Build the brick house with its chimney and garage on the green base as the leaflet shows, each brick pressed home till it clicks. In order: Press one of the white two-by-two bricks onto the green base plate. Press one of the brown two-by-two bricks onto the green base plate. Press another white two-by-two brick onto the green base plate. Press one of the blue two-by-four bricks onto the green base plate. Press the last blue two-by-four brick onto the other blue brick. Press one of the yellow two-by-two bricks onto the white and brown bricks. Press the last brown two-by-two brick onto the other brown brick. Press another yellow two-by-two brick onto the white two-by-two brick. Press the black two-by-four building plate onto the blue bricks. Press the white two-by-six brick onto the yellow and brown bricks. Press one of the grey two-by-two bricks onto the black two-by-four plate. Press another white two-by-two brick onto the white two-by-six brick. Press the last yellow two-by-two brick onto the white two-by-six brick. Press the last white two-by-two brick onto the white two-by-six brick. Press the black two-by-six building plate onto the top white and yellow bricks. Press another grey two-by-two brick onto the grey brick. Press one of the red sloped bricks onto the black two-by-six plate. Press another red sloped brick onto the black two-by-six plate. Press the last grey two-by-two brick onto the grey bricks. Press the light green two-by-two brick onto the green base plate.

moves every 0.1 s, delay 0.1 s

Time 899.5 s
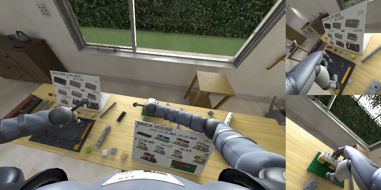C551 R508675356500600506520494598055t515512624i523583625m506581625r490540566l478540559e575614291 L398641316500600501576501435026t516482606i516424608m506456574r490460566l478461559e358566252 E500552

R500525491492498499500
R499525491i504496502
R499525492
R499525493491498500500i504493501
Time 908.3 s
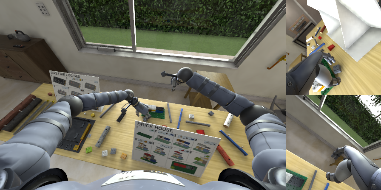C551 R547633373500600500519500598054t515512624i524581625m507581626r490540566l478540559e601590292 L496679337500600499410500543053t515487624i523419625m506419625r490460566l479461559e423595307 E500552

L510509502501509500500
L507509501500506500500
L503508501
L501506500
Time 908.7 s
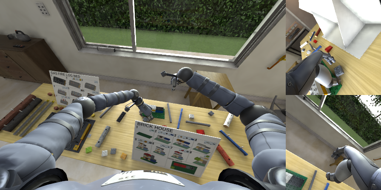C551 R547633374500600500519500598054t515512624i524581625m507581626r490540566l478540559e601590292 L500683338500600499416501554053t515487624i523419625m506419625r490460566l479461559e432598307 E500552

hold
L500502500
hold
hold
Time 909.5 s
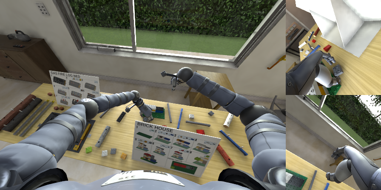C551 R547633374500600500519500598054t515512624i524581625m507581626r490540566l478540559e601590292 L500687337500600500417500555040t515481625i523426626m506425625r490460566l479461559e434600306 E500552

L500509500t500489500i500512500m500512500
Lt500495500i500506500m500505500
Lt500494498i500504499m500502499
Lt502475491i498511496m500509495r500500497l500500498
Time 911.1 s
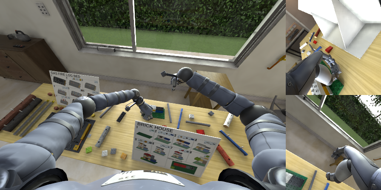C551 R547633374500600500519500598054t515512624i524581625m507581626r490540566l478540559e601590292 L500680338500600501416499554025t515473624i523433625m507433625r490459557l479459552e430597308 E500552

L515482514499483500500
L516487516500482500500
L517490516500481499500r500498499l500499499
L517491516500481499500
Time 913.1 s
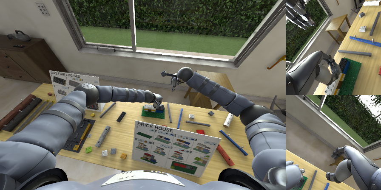C551 R547633374500600500519500598054t515512624i524581625m507581626r490540566l478540559e601590292 L522669356500600499434499425025t515473624i523433625m507433624r490457556l478458550e437583314 E500552

L505500503500481500500
L505500503500481500500e513507496
L505500503501482500500e515505497
L505501502501483500500
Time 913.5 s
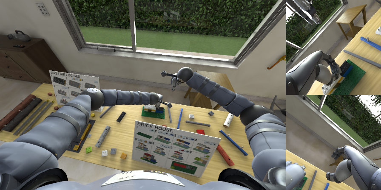C551 R548633374500600500519500598054t515512624i524581625m507581626r490540566l478540559e601590292 L524669358500600499458500409025t515473624i523433625m507433624r490457556l478458550e442588312 E500552

L504501501500486500500e512511494
L503501501500488500500e510514492
L502503501500491500500
L501504501500494500500e507510494
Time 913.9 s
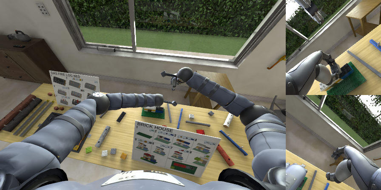C551 R547634374500600500519500598054t515512624i524581625m507581626r490540566l478540559e601590292 L526669358501600500477500403025t515473624i523433625m507433624r490457556l478458550e447593310 E500552

L500504501e504511494
L501505499500499500500e502510494
L500503500e502507496
L500502500e501506496
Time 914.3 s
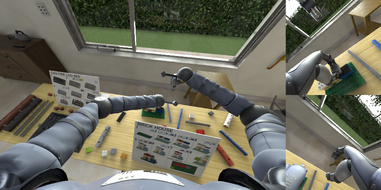C551 R547634374500600500519500598054t515512624i524581625m507581626r490540566l478540559e601590292 L526671359501600499482500402025t515473624i523433625m507433624r490457556l478458550e449597307 E500552

L500501500e500506496
Le500506496
hold
hold
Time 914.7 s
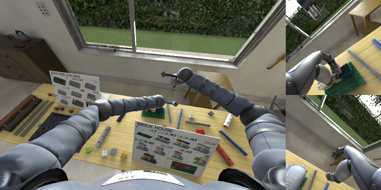C551 R547634374500600500519500598054t515512624i524581625m507581626r490540566l478540559e601590292 L526672359500600500481500402025t515473624i523433625m507433624r490457556l478458550e449600305 E500552

hold
L499501498501497501500
L499502497501495502500
L500503499498497502500
L500504502494499501500
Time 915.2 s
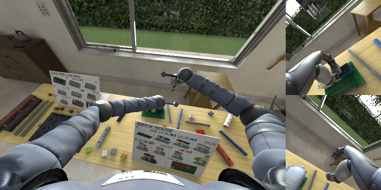C551 R547634373500600500519500598054t515512624i524581625m507581626r490540566l478540559e601590292 L526672358499600500485500401025t515473624i523433625m507433624r490457556l478458550e450600305 E500552

L499506503492500501500
L499507503492500501500
L499506502495500501500
L500503500
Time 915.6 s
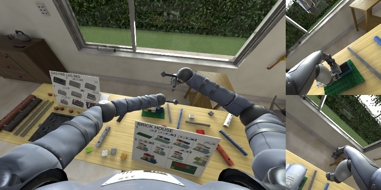C551 R547634373500600500519500598054t515512624i524581625m507581626r490540566l478540559e601590292 L525675359497599490486490401025t515473624i523433625m507433624r490457556l478458550e454600304 E500552

L498502498
L497502496501500499500
L497502495508500499500
L498503495514500498500
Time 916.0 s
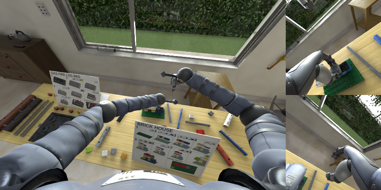C551 R547634374500600500519500598054t515512624i524581625m507581626r490540566l478540559e601590292 L525676358497599489486489402025t515473624i523433625m507433624r490457556l478458550e453600304 E500552

L499506496510500498500e492513493
L499508498e499512492
L499511499
L500512500500500501500
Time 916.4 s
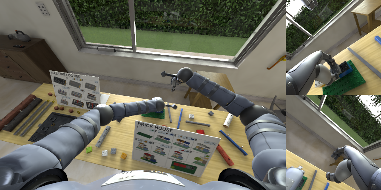C551 R548634374500600500519500598054t515512624i524581625m507581626r490540566l478540559e601590293 L525677358500600503486503401025t515473624i523433625m507433624r490457556l478458550e450604303 E500552

L499511499
L499511499
hold
hold
Re502494502
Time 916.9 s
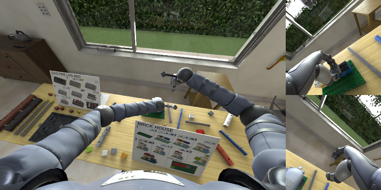C551 R548634374500600500519500598054t515512624i524581625m507581626r490540566l478540559e601590293 L525677358499600503486503401025t515473624i523434625m507433624r490457556l478458550e451605302 E500552

R500501502e505483506
Re507476507
R501501502500500500500e506475507
R501501502e505475507
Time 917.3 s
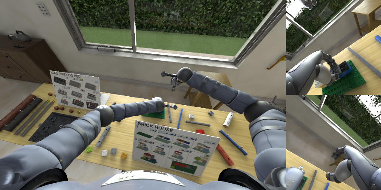C551 R547634374500600500519500598054t515512624i524581625m507581626r490540566l478540559e603584295 L525677358499600503486503401025t515473624i523434625m507433624r490457556l478458550e451605302 E500552

Re503474508
Re502475507
Re501474507
Re499476507
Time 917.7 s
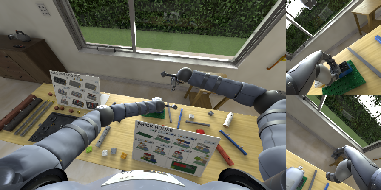C551 R547633374500600500519500598054t515512624i524581625m507581626r490540566l478540559e605573298 L525677358499600503486503401025t515473624i523434625m507433624r490457556l478458550e451605302 E500552

Re497477507
Re497479506
hold
hold
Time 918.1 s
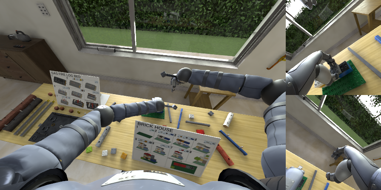C551 R548633374500600500519499598054t515512624i524581625m507581626r490540566l478540559e604562301 L525677358499600503486503401025t515473624i523433625m507433624r490457556l478458550e451605302 E500552

hold
hold
R505504499 L499505500t504466486i499518494m499516494
R510506496 L499500500t501488497i500506498m500506498
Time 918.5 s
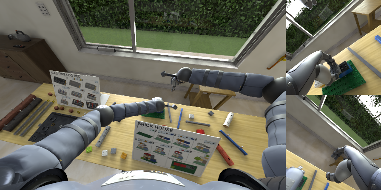C551 R548633374500600500519500598054t515512624i524581625m507581626r490540566l478540559e604562301 L525677358499600503486503401025t515473624i523433625m507433624r490457556l478458550e451605302 E500552

R517508492 L500499500t500501500i500499500m500499500
R523510487 L500498500t500502500i499498500m500498500
R529513482 L500495499t500502500i499497500m500497500
R535517478e522502475 L499491499501500500500t500503500i499496500m500496500
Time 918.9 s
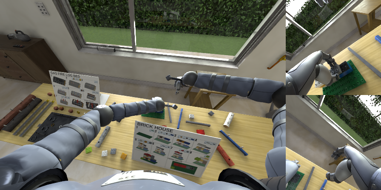C551 R556637368500600500519500598054t515512624i524581625m507581626r490540566l478540559e609563295 L525676357499600502486502401030t515476624i523431625m507431625r490457556l478458550e450604302 E500552

R538522477e522501473 L496485497501501500500t500512500i500488500m500488500r500502503l500502504
R539528477 L491480495500502500500i501489500r500501503l500501503
R537533478 L481478489500505499500r500502506l501502506
R534537479 L472479484500507499500t500503500r500501504l501501502
